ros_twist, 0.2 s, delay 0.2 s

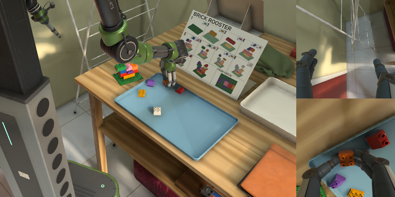R 486 -353 22, 0 0 -100, -71 -70 0, 25, tips 0 -19 144, 12 23 146, -12 23 146. L 488 281 193, 66 10 -74, -42 -78 -47, 126, tips 0 75 145, 12 -74 147, -12 -74 147. Base. Camera -657 -661 951, 71 25 -66, 36 -93 4

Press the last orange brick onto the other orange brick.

right_twist: {linear: {x: 0.001, y: 0.004, z: 0.026}, angular: {x: 0.00, y: 0.00, z: 0.00}}
right_gripper: {position: 0.010}
right_thumb: {thumb_x: 0.000, thumb_y: 0.000, thumb_z: 0.000}
right_index: {index_x: 0.000, index_y: 0.000, index_z: 0.000}
right_middle: {middle_x: 0.000, middle_y: 0.000, middle_z: 0.000}
left_twist: {linear: {x: 0.000, y: 0.000, z: 0.000}, angular: {x: 0.00, y: 0.00, z: 0.00}}
left_gripper: {position: 0.126}
left_thumb: {thumb_x: 0.000, thumb_y: 0.000, thumb_z: 0.000}
left_index: {index_x: 0.000, index_y: 0.000, index_z: 0.000}
left_middle: {middle_x: 0.000, middle_y: 0.000, middle_z: 0.000}
cmd_vel: {linear: {x: 0.000, y: 0.000}, angular: {z: 0.00}}
